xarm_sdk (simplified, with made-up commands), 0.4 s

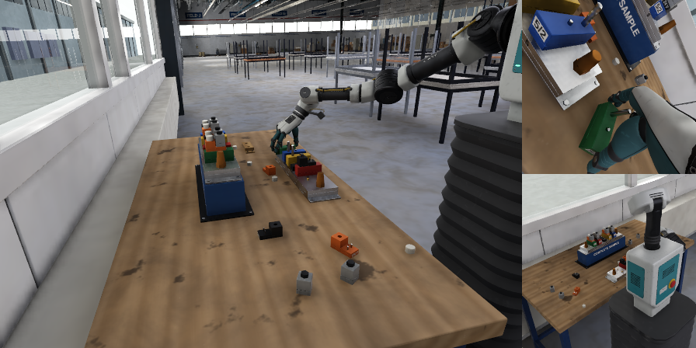R 463 -664 912, 8 -23 -97, 94 33 0, 96, tips 15 -11 123, 24 105 125, 6 106 125, -10 40 66, -21 39 60. Base. Camera 843 622 1327, -19 -91 -37, -98 22 -4
arm.set_servo_cartesian([463.2, -663.9, 912.2, -179.7, 14.1, 109.4])
arm.set_gripper_position(850)
arm.move_thumb(14.8, -11.3, 123.3)
arm.move_index(23.7, 104.6, 124.7)
arm.move_middle(6.3, 105.5, 125.1)
arm.move_ring(-9.9, 39.9, 66.4)
arm.move_little(-21.5, 39.3, 59.6)
base.move(0.0, 0.0, 0.0)

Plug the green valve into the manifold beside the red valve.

arm.set_servo_cartesian([463.8, -663.2, 907.3, -179.7, 14.2, 109.3])
arm.move_thumb(14.2, -11.9, 123.0)
arm.move_index(23.7, 104.6, 124.9)
arm.move_middle(6.3, 105.8, 125.2)
arm.move_ring(-10.0, 39.9, 66.5)
arm.move_little(-21.2, 39.3, 59.7)
base.move(0.0, -0.1, 0.0)
